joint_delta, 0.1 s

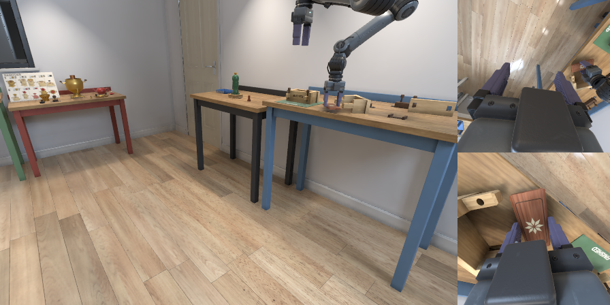R joints 21 40 -55 62 -48 -30 -37, 376 -360 893, 0 0 -100, 86 51 0, 58. L joints 23 -8 -40 88 23 -112 19, 462 -34 1194, 0 0 -100, 0 -100 0, 94. Torso joints 757. Base. Camera 63 1051 1148, 54 -75 -37, -82 -58 -1

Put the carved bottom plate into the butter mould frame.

R476520497516523511495490 B500500500
